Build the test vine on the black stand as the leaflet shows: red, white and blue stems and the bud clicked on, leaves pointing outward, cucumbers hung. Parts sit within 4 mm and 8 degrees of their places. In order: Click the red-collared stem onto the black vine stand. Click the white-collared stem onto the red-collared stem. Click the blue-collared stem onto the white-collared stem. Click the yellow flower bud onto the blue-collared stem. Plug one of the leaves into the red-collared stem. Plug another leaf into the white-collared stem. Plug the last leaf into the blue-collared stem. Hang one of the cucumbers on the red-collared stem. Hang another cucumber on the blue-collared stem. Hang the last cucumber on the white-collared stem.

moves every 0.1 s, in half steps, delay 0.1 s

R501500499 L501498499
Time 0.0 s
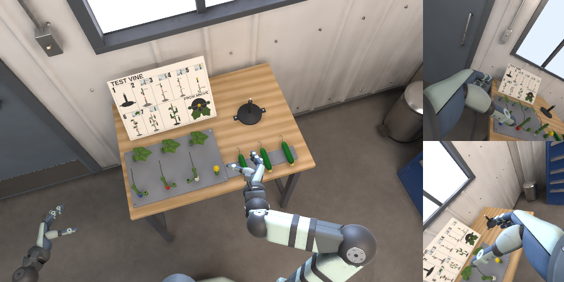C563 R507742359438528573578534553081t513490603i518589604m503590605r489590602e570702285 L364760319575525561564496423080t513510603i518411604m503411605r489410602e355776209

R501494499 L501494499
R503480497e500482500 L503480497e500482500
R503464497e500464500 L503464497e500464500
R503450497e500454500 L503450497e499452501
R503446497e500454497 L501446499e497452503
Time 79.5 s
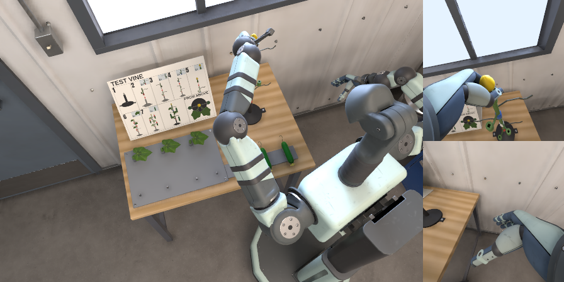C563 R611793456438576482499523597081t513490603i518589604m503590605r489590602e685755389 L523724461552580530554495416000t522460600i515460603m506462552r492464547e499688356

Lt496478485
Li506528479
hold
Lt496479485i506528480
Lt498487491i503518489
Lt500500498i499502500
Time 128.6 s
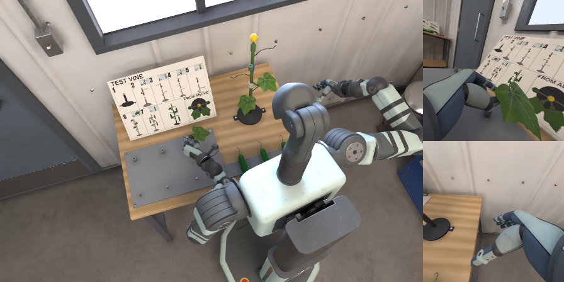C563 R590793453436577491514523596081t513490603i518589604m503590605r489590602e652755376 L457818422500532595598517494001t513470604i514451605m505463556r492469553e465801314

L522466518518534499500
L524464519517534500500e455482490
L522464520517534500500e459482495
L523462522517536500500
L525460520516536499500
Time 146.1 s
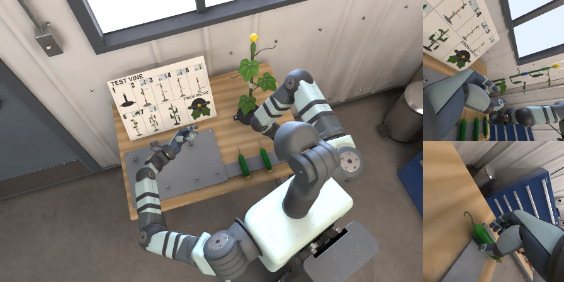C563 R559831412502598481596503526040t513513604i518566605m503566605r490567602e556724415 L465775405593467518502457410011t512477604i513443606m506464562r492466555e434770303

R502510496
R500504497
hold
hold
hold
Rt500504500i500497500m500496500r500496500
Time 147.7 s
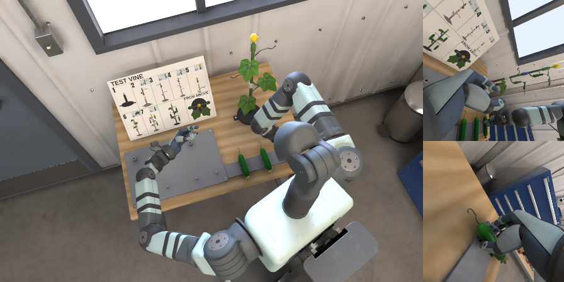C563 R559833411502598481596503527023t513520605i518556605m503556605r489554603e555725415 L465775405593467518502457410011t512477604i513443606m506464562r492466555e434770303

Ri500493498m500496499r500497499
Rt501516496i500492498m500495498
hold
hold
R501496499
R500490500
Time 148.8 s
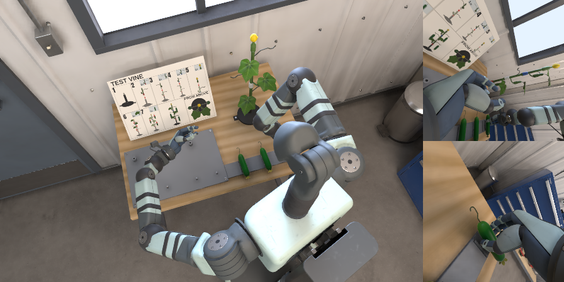C563 R559827414496598481595509531022t514521605i518555605m503555605r489553603e561718416 L465775405592467518502457410011t512477604i513443606m506464562r492466555e434770303

R512482541501482530500t499515496r501497499
R509486547501482533500
R506488550501482533500
R503490552502482534500
R501490554505480534500
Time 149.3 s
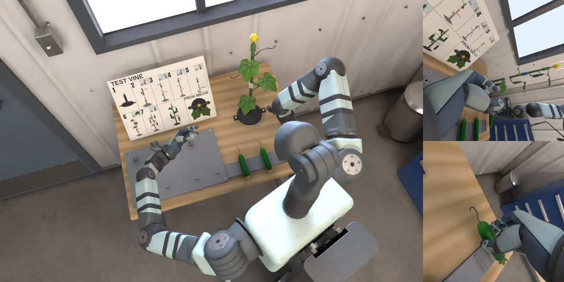C563 R560824426472594479582534545022t514521605i518555605m503555605r490553603e584711417 L465775405593467518502457410011t512477604i513443606m506464562r492466555e434770303

R497490552506482533500
R493490554508482534500
R490490554509482533500
R489490552509482533500
R486488549512482533500
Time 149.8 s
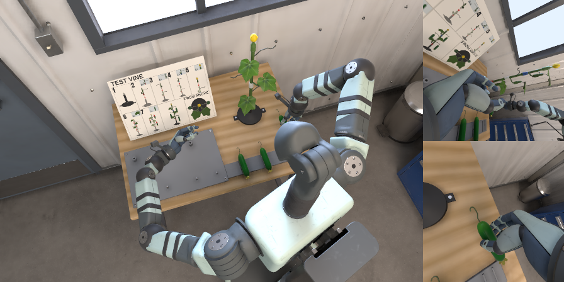C563 R558821441449583478560552560022t514521605i518555605m503555605r490553603e604713414 L466775405593467518502457410011t512477604i513443606m506464562r492466555e434770303

R485486548513484531500
R483486546516484532500
R482486545516482532500
R483484541518482530500
R482482539519484529500
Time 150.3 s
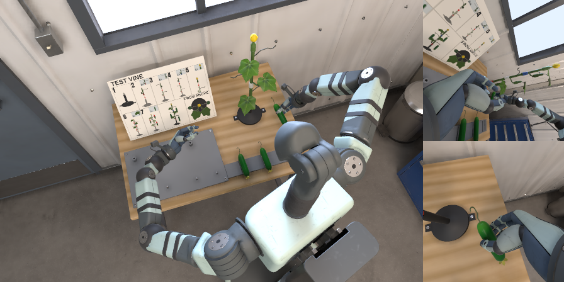C563 R553818453431569479534557575022t514521605i518555605m503555605r490553603e615719411 L466775405593467518502457410011t512477604i513443606m506464562r492466555e434770303

R484482535519486529500
R485482534519484529500t498515496i499492498
R488480531522484529500
R488478528523484527500
R491478522522486526500
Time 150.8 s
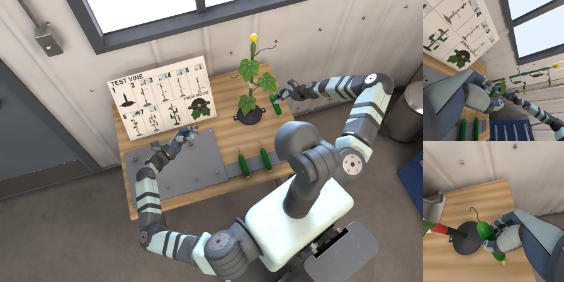C563 R549813463418554479508547588022t513521605i517555605m503555605r490553603e618726410 L466775405593467518502457410011t512477604i513443606m506464562r492466555e434770304

R492478521522486526500
R495478518525484526500
R497478517525484526500
R497476514525484526500
R498476513523486525500
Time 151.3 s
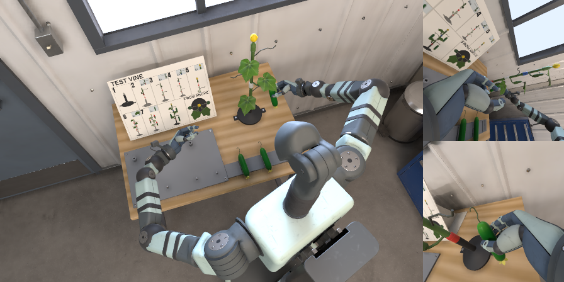C563 R547807468411538476486527595022t513521605i517555605m503555605r490553603e617734411 L466775405593467518502457410011t512477604i513443606m506464562r492466555e434770304

R501476510523486525500
R501478507523486525500
R500482503522486523500
R499486499518488519500
R497488497512492513500
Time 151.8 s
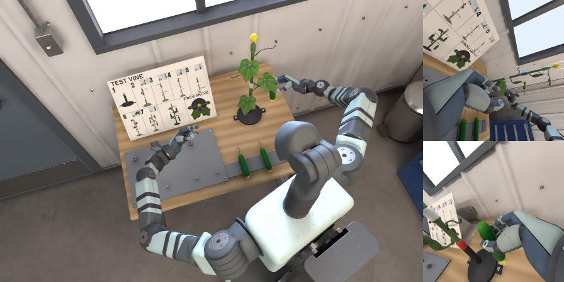C563 R547802470408525471471504596022t513521605i517555605m503555605r490553603e612748411 L466775405593467518502457410011t512477604i513443606m506464562r492466555e434770303

R496492496507496510500
R496494496503498506500
hold
R500496497
R500498497
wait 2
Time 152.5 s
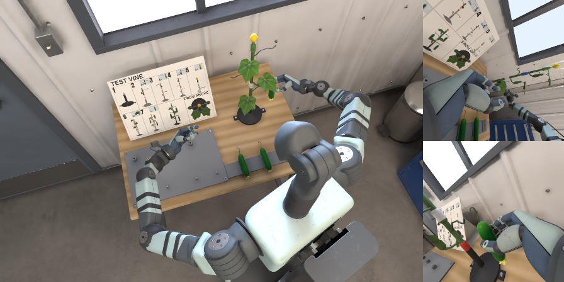C563 R546801470407522469469499595022t513521605i517555605m503555605r490553603e610752411 L466775405593467518502457410011t512477604i513443606m506464562r492466555e434770303

hold
hold
hold
R499496496
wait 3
R494498494503500500500
R489498494
R480500491504498502500
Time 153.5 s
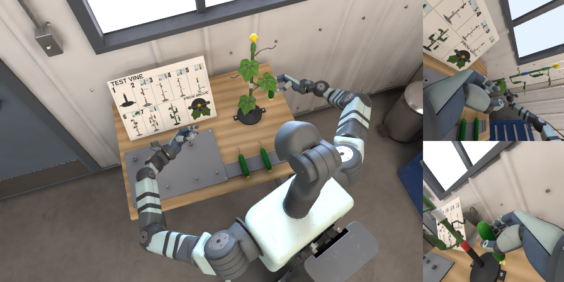C563 R546801470407522470469499595022t513521605i517555605m503555605r490553603e610751411 L466775405593467518502457410011t512477604i513443606m506464562r492466555e434770303

R473504489504500502500
R473506487504500502500m501496499
R479504484
R488504481
R496502482501500499500
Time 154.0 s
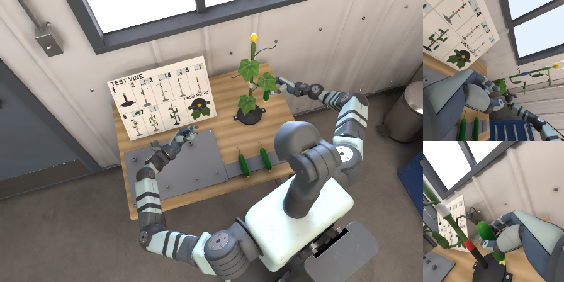C563 R540803467407522470468496595022t513521605i517555605m504555605r490553603e608752412 L466775405593467518502457410011t512477604i513443606m506464562r492466555e434770303

R502506487
R502508493
R499508496
R499504496
hold
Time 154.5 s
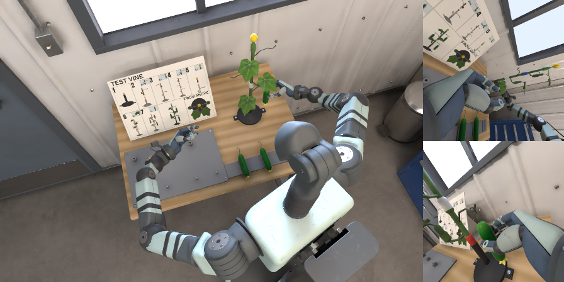C563 R540805465407522470468496595022t513521605i517555605m504555605r490553603e608752412 L466776405593467518502457410011t512477604i513443606m506464562r492466555e434770303

hold
hold
R500498497
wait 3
Rt499508498i500496499m500498499r500498499
Rt499500500i500499500m500499500r500499500
Rt500499500i500501500m500501500r500501500
Ri500501500
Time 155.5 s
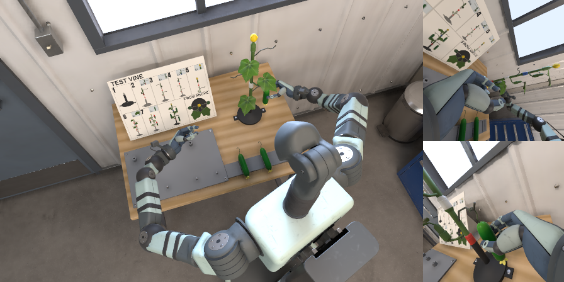C563 R540806465407522470468496595024t513519605i517556606m504555605r490554603e608753412 L466775405593467518502457410011t512477604i513443606m506464562r492466555e434770303

Rt500500499i500501500m500502500r500502500
Rt500499500i500501500r500502500
Rt500495500i500505500m500505500r500505500
Rt500493500i500508500m500508500r500511500
Rt500495500
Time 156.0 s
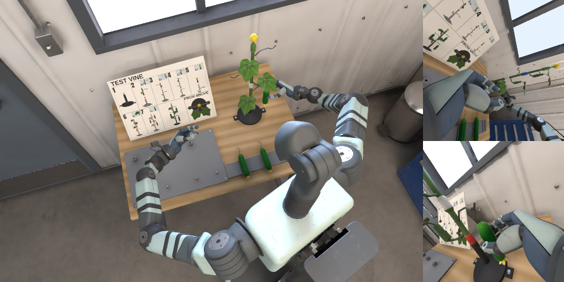C563 R540806465407522470468496595034t513515605i517561606m504561605r490560603e608753412 L466775405593467518502457410011t512477604i513443606m506464562r492466555e434770303

Rt500498500
hold
hold
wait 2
R504496499
R510496502
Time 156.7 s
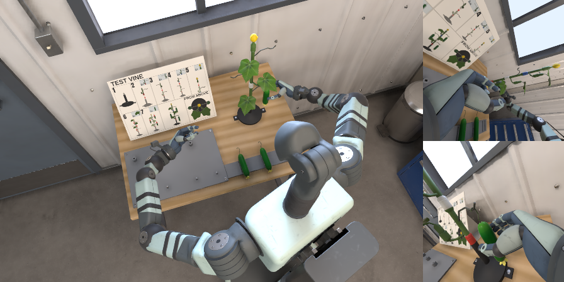C563 R540805465407522470468496595040t513513605i517565606m504565605r490566603e608753411 L466775405593467518502457410011t512477604i513443606m506464562r492466555e434770303

R520494503
R527490505
R532488508499502499500
R532490508496502496500
R527496505492506491500
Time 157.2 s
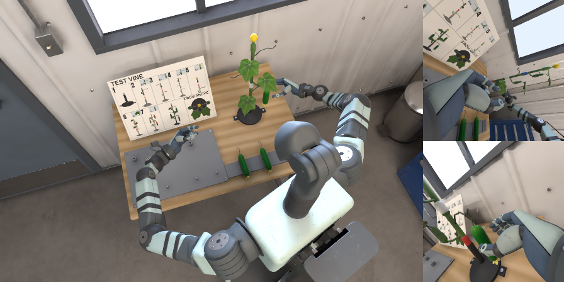C563 R547804467407523470469497595040t513513605i517565606m504565605r490566603e611752410 L466775405593467518502457410011t512477604i513443606m506464562r492466555e434770303

R520502501486508486500
R511508495481510480500
R506514492477512475500
R502516484475514474500
R500518483474514475500
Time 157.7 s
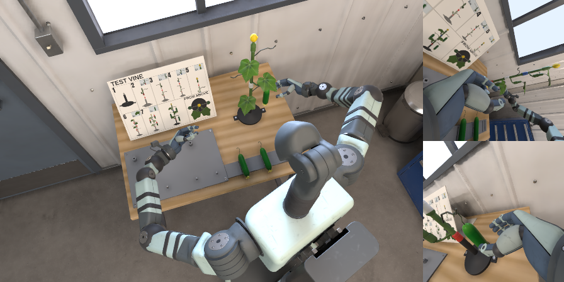C563 R550807467410535474480519596040t513513605i517565606m504565605r490566603e617738410 L466775405593467518502457410011t512477604i513443606m506464562r492466555e434770303

R499518479475512477500e517460495
R499518476477512475500
R501516472475512474500
R501516469475512474500
R499516465475512474500
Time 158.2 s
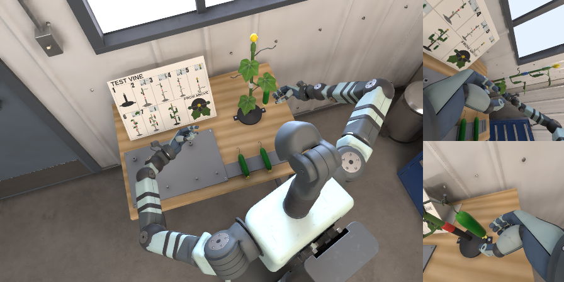C563 R551813460417550475500545589040t513513605i517565606m504565605r490566603e621729409 L466775405593467518502457410011t512477604i513443606m506464562r492466555e434770304

R498514458477512473500
R498510455478512471500
R497510450481514471500
R494508448481516471500
R494506445482516470500
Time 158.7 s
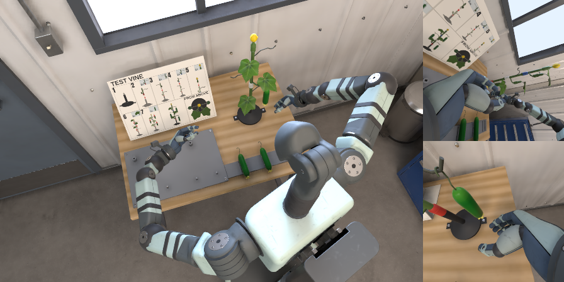C563 R551817449427563475522557579040t513513605i517565606m504565605r490566603e618721409 L466775405593467518502457410011t512477604i513443606m506464562r492466555e434770304

R493502443485516470500
R490500440487516469500
R489498439489518469500
R486496439492520469500e423466521
R483494439494520467500e412472520
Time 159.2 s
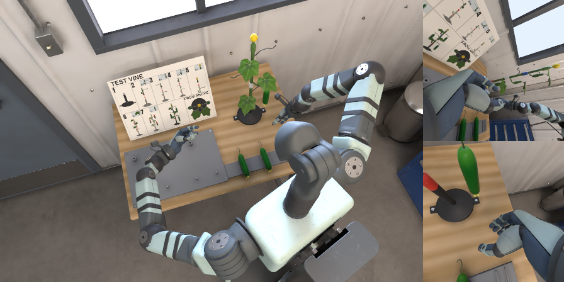C563 R549817435443579478550555567040t513513605i517565606m504565605r490566603e604711413 L466775405593467518502457410011t512477604i513443606m506464562r492466555e434770304

R482494440494520467500e398472517
R480492441495522469500
R479492443498522469500
R479492446501522469500
R479494449501524469500
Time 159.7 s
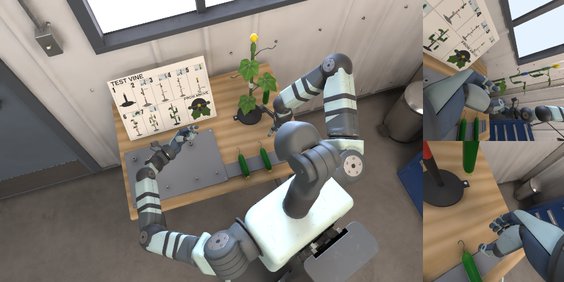C563 R544816420463592485575539554040t513513605i517565606m504565605r490566603e576705415 L465775405593467518502457410011t512477604i513443606m506464562r492466555e434770303

R476494451502524470500
R473496454502524470500
R473500457502524470500
R474506458502524473500
R477512464502522476500
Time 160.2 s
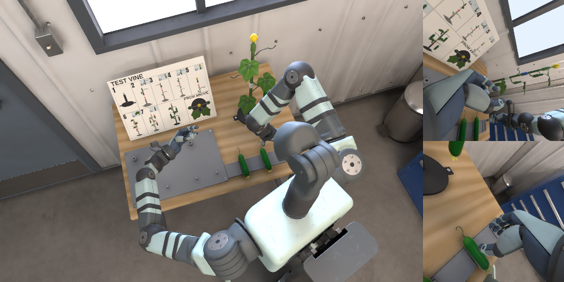C563 R537816408486599492592516536040t513513605i517565606m504565605r490566603e549708409 L465775405592467518502457410011t512477604i513443606m506464562r492466555e434770303

R481516474502518479500
R488514484500510486500
R495512491499506493500
R502506496
R503502497
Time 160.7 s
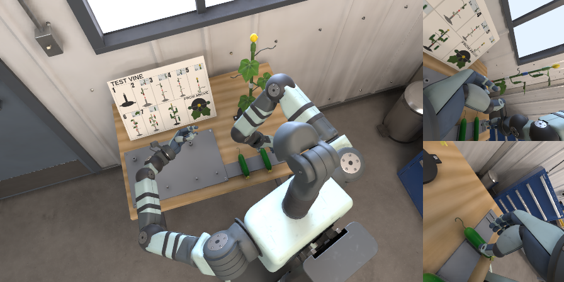C563 R534820404497600493596505527040t513513605i517565606m504565605r490566603e540714405 L465775405592467518502457410011t512477604i513443606m506464562r492466555e434770303

hold
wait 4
R504500502
R506500503
hold
hold
